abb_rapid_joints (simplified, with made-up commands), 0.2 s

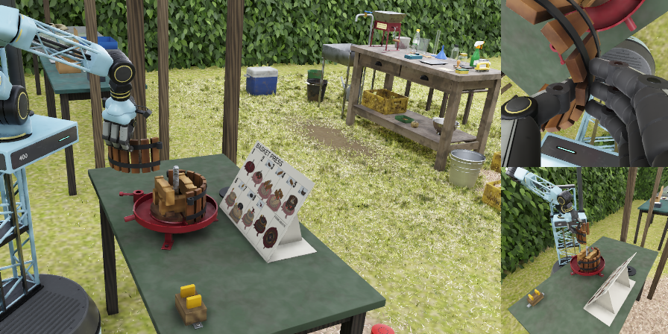R joints 67 48 95 132 142 -59 -41, 459 97 320, -14 25 -96, 2 -97 -25, 10, tips 0 -17 175, 30 12 178, 0 16 178, -30 12 177. Torso joints 534. Base. Camera 1347 -1261 909, -28 88 -38, 94 33 6
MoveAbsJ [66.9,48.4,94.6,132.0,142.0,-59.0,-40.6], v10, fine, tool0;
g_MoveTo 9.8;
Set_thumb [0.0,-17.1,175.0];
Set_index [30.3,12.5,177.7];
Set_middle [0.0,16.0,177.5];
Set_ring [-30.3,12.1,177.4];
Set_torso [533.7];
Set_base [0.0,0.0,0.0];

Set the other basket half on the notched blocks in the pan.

MoveAbsJ [73.9,47.1,96.5,133.2,143.9,-57.8,-36.8], v200, fine, tool0;
g_MoveTo 0.0;
Set_thumb [0.0,6.0,163.7];
Set_index [30.3,0.0,172.1];
Set_middle [0.0,3.2,172.5];
Set_ring [-30.3,0.2,172.3];
Set_base [-0.1,0.0,0.0];
